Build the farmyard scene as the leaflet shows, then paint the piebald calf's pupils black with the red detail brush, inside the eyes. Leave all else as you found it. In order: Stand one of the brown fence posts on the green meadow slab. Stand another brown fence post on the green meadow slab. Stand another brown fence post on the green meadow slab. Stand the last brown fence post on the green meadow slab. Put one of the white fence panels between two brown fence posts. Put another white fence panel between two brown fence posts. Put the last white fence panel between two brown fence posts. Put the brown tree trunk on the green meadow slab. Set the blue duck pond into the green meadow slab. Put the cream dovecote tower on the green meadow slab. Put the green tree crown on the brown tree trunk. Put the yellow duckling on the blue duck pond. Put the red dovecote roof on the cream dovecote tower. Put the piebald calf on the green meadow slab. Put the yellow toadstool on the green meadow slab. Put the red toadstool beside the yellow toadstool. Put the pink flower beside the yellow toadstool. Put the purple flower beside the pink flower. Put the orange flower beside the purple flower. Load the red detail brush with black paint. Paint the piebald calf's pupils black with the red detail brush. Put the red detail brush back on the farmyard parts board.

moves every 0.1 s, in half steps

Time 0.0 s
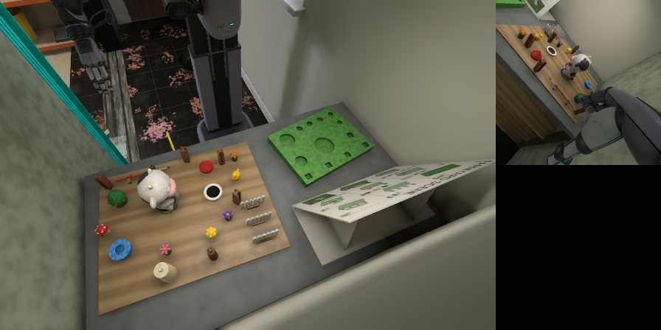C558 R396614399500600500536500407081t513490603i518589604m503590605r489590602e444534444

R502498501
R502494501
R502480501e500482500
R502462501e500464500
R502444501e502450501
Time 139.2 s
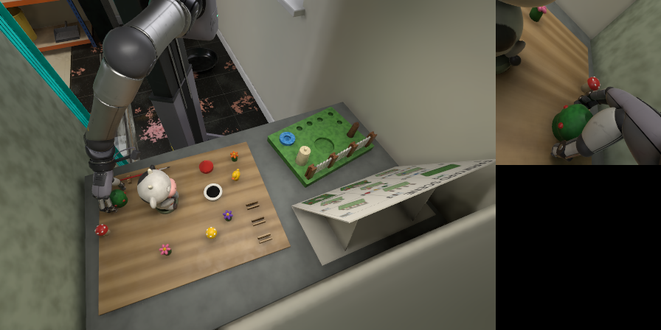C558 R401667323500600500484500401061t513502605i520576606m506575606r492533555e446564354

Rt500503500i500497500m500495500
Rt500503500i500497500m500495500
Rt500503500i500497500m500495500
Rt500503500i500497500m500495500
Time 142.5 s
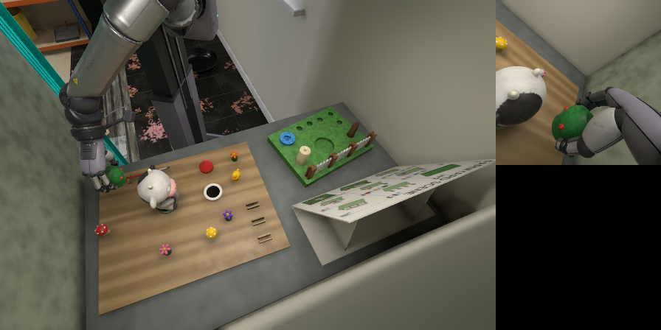C558 R419626320500600500505500400043t512509604i520563606m505565605r492536547e469536366

R618430495501472498500e562448564
R628452498501472498500
R636472498500474500500
R637486500500474500500
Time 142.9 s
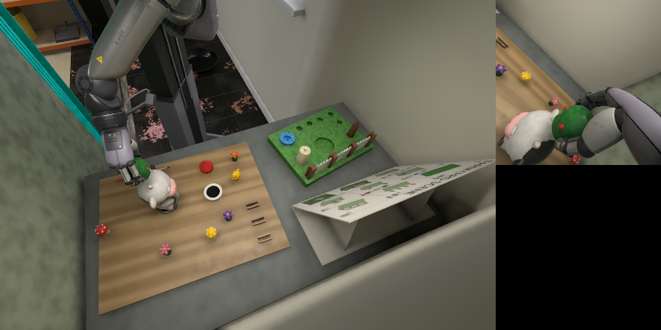C558 R441616319500600501521501402043t512509604i520563606m505565605r492536547e480529377

R639494501501476498500
R639498504501476498500
R639498504500476497500
R639498504500474497500
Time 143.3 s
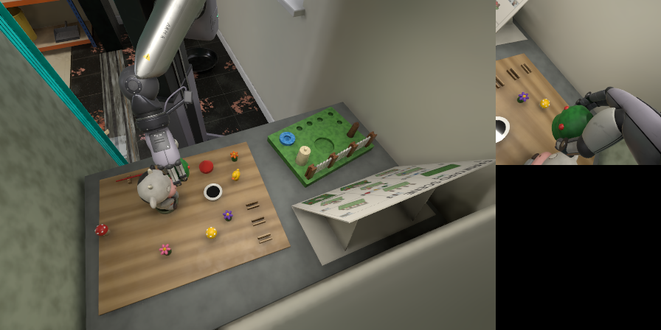C558 R465616319501600501535501406043t512509604i520563606m505565605r492536547e490527386

R640498502500474497500
R640498502501474498500
R639498504501476498500
R638498505501476498500
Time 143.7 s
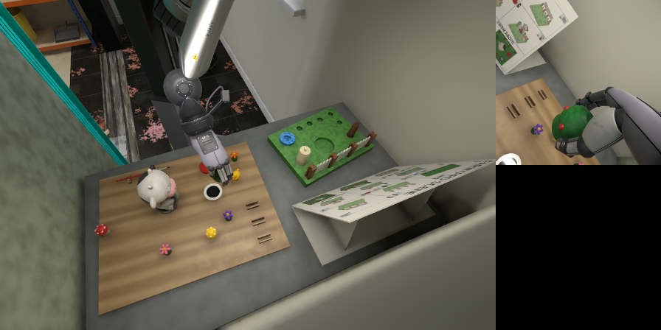C558 R486616318501600502548501412043t512509604i520563606m505565605r492536547e497528392

R638496512500476497500
R637496524498474499500
R633496539498474499500
R627498554501474498500
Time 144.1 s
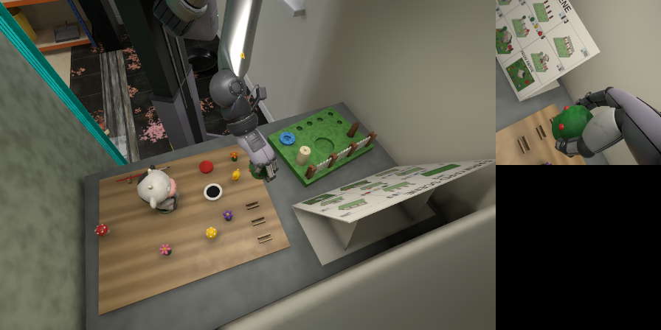C558 R514616321501600502562501421043t512509604i520563606m505565605r492536547e503531399

R620498567501474498500
R614496577500474497500
R612496583500476497500
R610498587500476497500
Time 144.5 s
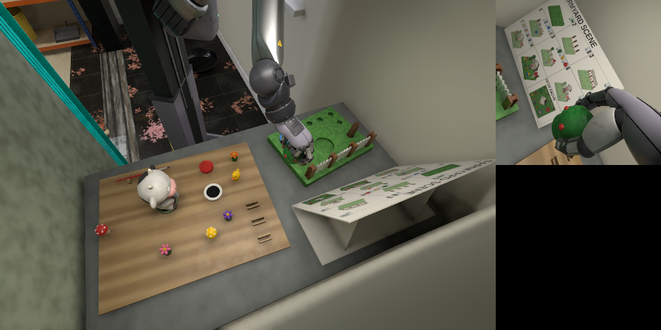C558 R532616332502600502572500431043t512509604i520563606m505565605r492536547e508532408

R610498587501476498500
R607498587501474498500
R607498587501474498500
R607498587501474498500
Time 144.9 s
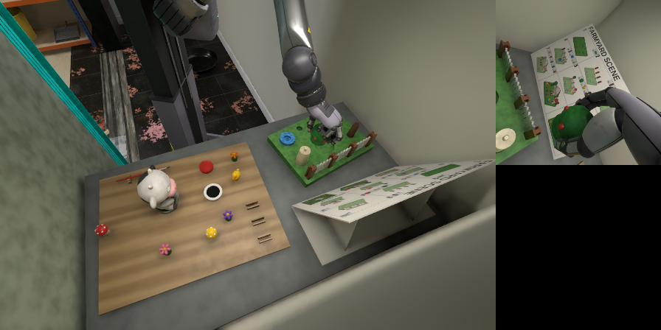C558 R552616346502600503582500442043t512509604i520563606m505565605r492536547e511534418

R609498588500476497500e509510529
R609498588500476497500e508510519
R609502588500476497500e507510508
R604510587501474498500e515524506
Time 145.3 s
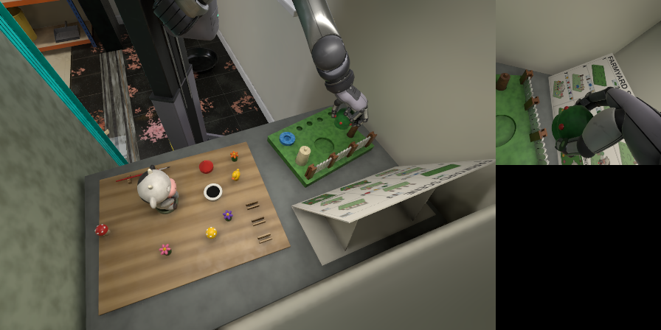C558 R574617363502600503590499457043t512509604i520563606m505565605r492536547e513536422

R602526588501474498500e521536505
R594542588500474497500e525544496
R587558587500474497500e528552493
R578572583500476497500e530564493
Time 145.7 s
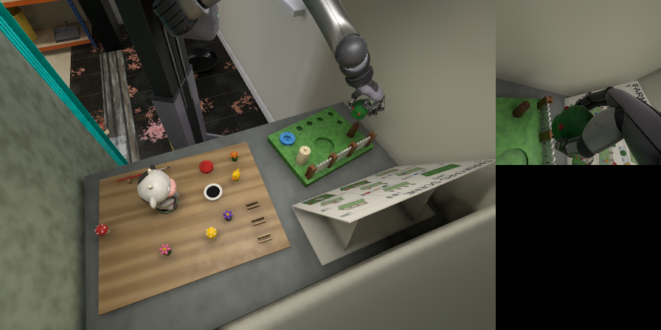C558 R589622376502600504595499470043t512509604i520563606m505565605r492536547e517544422

R568584576500478497500e532574491
R557588565500480497500
R536564542i500492499r500501500
R516532522
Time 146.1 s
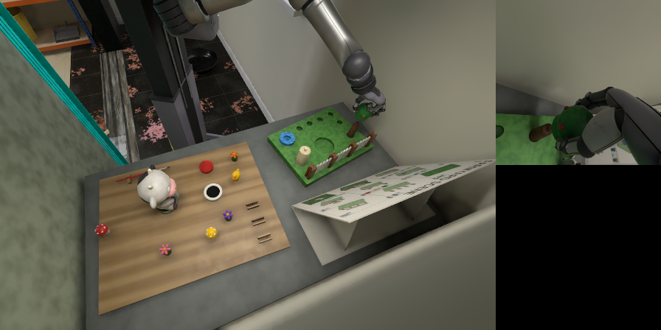C558 R602638389502600504599498483043t512509604i520564606m505565605r492536547e522556421

hold
hold
hold
hold
hold
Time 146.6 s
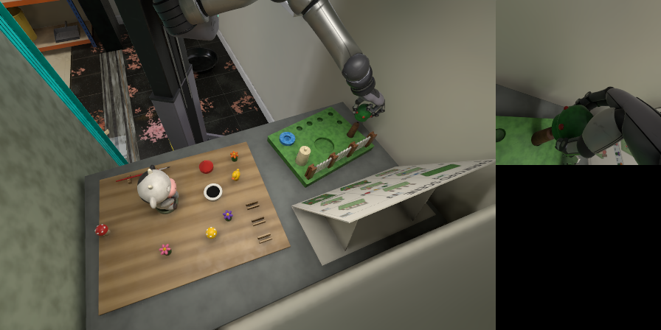C558 R603639390503600504599498484043t512509604i520563606m505565605r492536547e522557421

hold
R494498501
hold
hold
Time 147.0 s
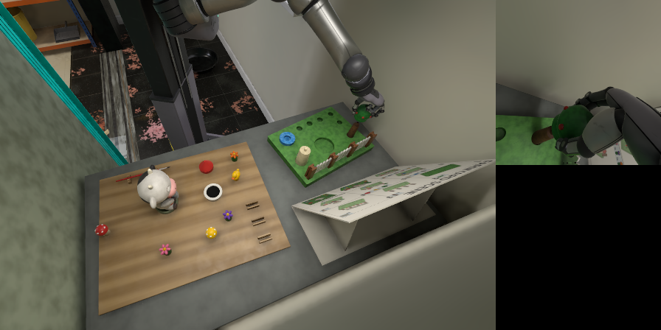C558 R602639390503600504599498484043t512509604i520563606m505565605r492536547e522557421

hold
hold
R498510503
R496524502
R496530502
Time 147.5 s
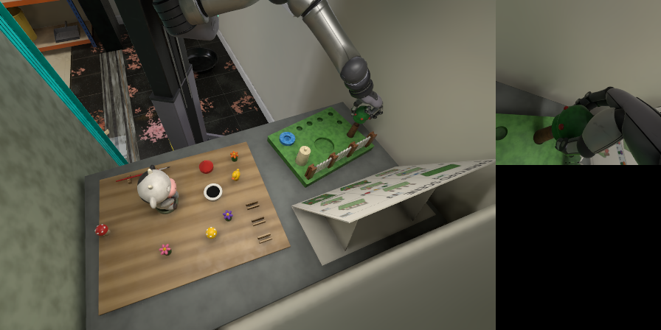C558 R602642390503600504599498484043t512509604i520563606m505565605r492536547e523558420

R497526500
R499520502501500498500
R498518503
R498516503
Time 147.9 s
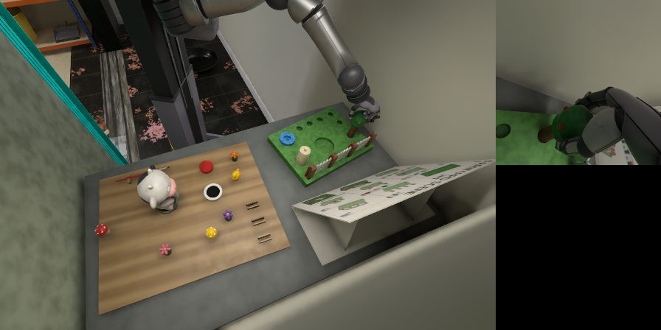C558 R602646390503600505599497484043t512509604i520563606m505565605r492536547e523561419

R499514502
hold
hold
hold
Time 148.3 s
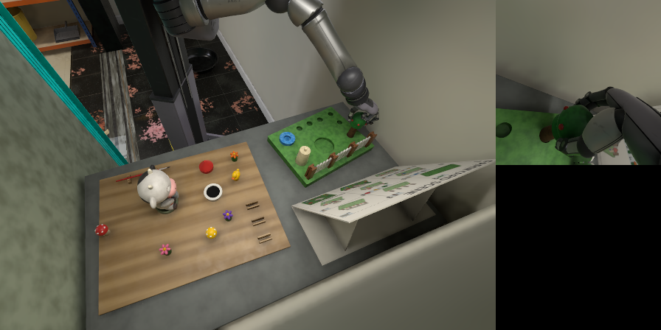C558 R602648390504600505599497484043t512509604i520563606m505565605r492536547e523563418

hold
hold
Rt501511499i499494499m500493498
Rt500504500i500498500m500498500
Rt500499500i500501500m500501500
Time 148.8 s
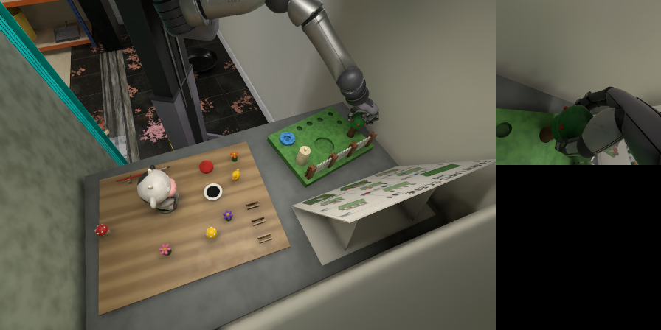C558 R602648390504600505599497484045t512508604i520564606m505566605r492536547e523563418

Rt500498500i500502500m500502500
Rt500497500i500503500m500503500
Rt500496500i500504500m500504500
Rt500492500i500512500m500510500r500499504
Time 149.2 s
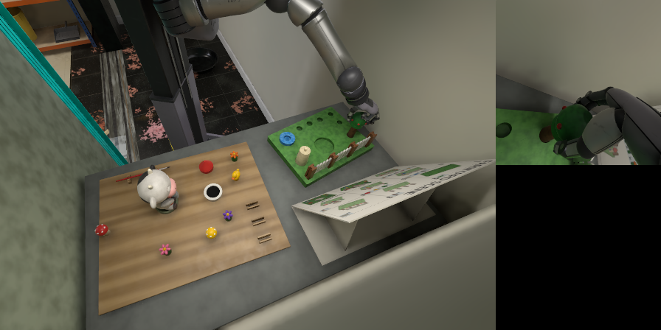C558 R602648390504600505599497484051t512505604i520567606m505569605r492536547e523562418

Rt501495500r500498505
Rt501498500r500498506
Rr500499504
Rt500501500r500499503
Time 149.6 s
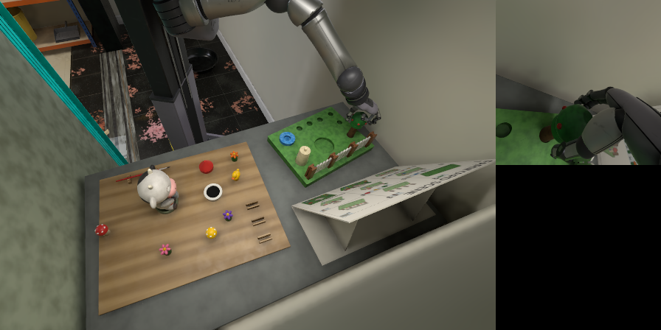C558 R602648390504600505599497484065t512500604i520578606m505577605r492534553e523562418

hold
Rr500500501
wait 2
R499454502
R491414498t500505500i499498500m500496500
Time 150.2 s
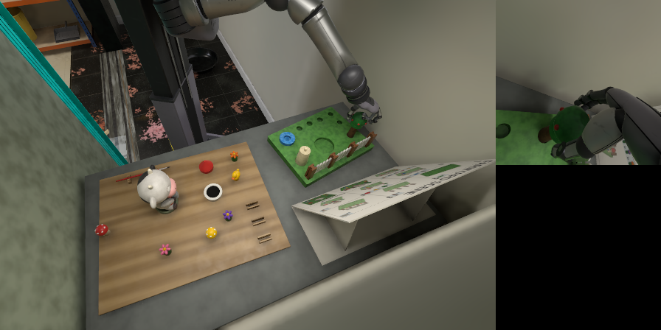C558 R602644390504600505599497484064t512501604i520578606m505577605r492534555e523561419

R461406486499502502500t500506500i499490500m500490500
R423432470499504502500t500506500m500495500
R395462460499506502500t500506501i500497500m500495500
R383478453499506502500t500505501i500497500m500497500
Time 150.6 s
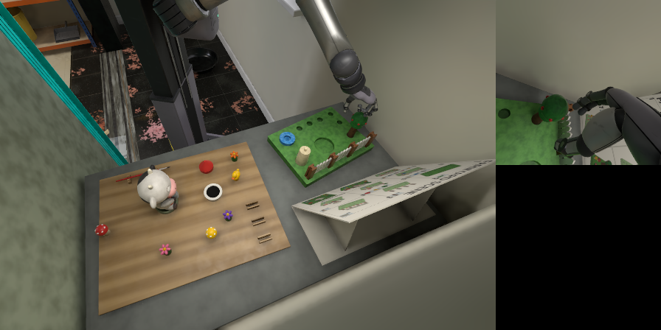C558 R592633385504600504598497481050t513508605i519569606m505570605r492534555e518546419

R377486454499506502500t500503500i500499500m500498500
R376490453500506503500t500506499i500497499m500497499r500500499
R376492453499506502500t500499500i500500499m500499500r500500501
R375494450498506503500t500504499i500496499m500496499r500500499
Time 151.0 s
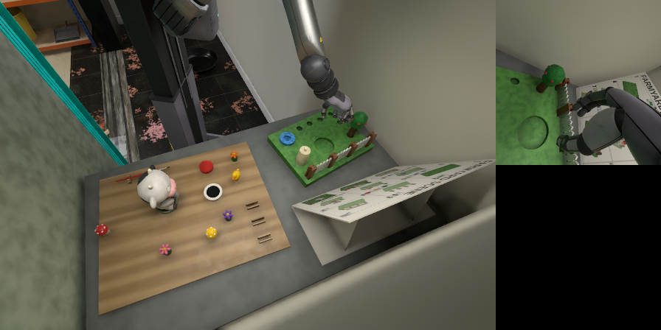C558 R568631376503600503597498477043t513512605i519567605m505567605r492534555e511535415

R377496451498506503500t500499500i501500500m501500500r500500501
R377498451499508502500
R377500451499508502500
R377500451499508502500i500501500m500501500
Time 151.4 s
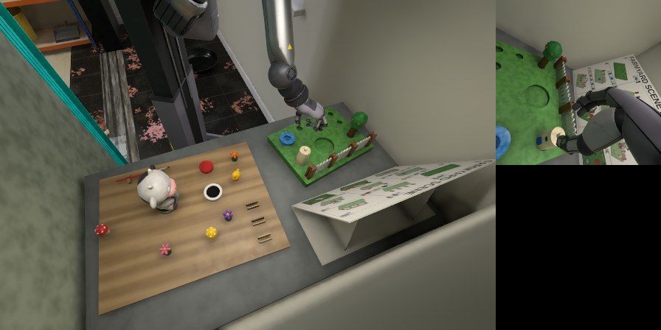C558 R546631367502600502596498473042t512512604i520567605m506567605r492534556e507529412

R379502452
R379506452499506502500
R380520453498508503500
R385532454498508503500
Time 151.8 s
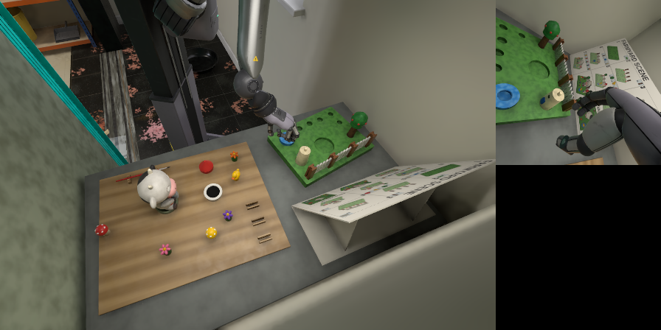C558 R525633358502600501595499469043t512512604i520567605m506567605r492534556e503528404

R389544455498508503500
R391554456499506502500
R391560456499508502500e494556414
R395564457499508502500
